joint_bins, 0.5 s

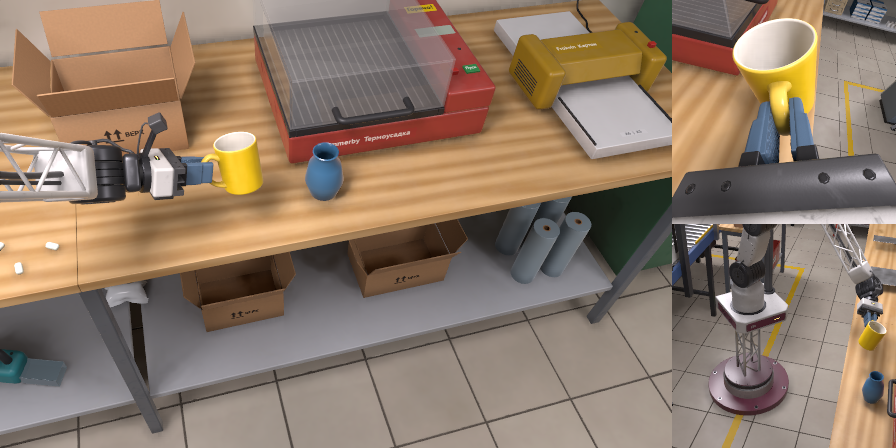R joints -20 16 8 114 -103 55 -62, 851 147 174, 77 -57 -30, -49 -82 31, 14. Camera 278 -397 981, 57 27 -78, 48 -87 6

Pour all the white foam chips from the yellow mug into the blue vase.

160 132 127 120 74 99 82 0
